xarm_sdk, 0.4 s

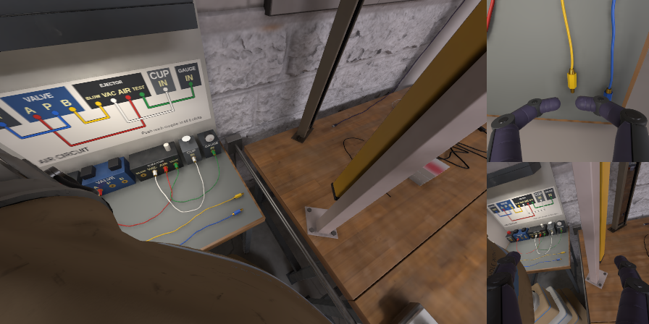R 240 -256 544, 45 78 -44, 76 -59 -27, 126, tips 0 -74 146, 0 74 147. L -100 532 59, -9 18 -98, -57 -82 -9, 18, tips 0 17 131, 0 -17 131. Base. Head 27 51. Camera 79 33 671, 56 29 -78, 45 -89 0
right.set_servo_cartesian([239.8, -255.6, 544.0, -148.6, -59.3, 24.4])
right.set_gripper_position(850)
right.move_thumb(0.0, -74.4, 146.1)
right.move_index(0.0, 73.7, 146.7)
left.set_servo_cartesian([-99.7, 531.6, 59.5, -174.5, 10.2, -34.1])
left.set_gripper_position(120)
left.move_thumb(0.0, 17.5, 130.6)
left.move_index(0.0, -16.9, 130.9)
base.move(0.0, 0.0, 0.0)
head.move(27.0, 50.9)

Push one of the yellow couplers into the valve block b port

right.set_servo_cartesian([239.8, -255.3, 544.1, -148.6, -59.3, 24.3])
right.move_index(0.0, 73.6, 146.7)
left.set_servo_cartesian([-97.0, 527.1, 22.7, -178.8, 1.3, -33.2])
left.set_gripper_position(152)
left.move_thumb(0.0, 19.9, 130.6)
left.move_index(0.0, -19.4, 130.9)
base.move(0.1, 0.2, 0.0)
